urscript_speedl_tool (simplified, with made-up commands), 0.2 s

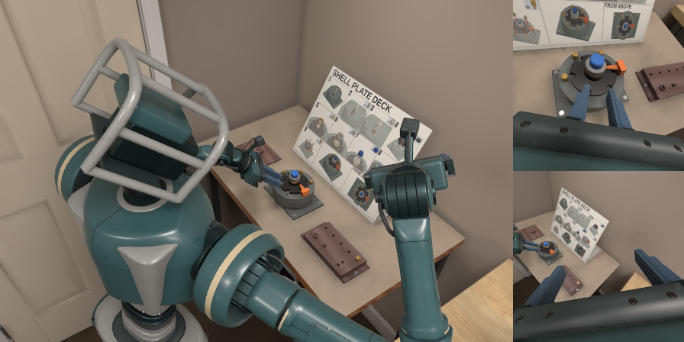R 272 533 581, 33 49 81, 91 -38 -14, 110. L 58 940 971, 78 62 10, 13 0 -99, 27. Base. Camera 1037, 0 68 73, 100 1 0

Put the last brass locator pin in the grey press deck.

right: speedl(in_tool([0.000, 0.000, 0.000, 0.00, 0.00, 0.00]), a=5)
right: rq_move(0)
left: speedl(in_tool([0.080, 0.191, 0.070, -0.22, 0.00, 0.17]), a=5)
left: rq_move(192)
set_base([0.000, 0.000, 0.00])
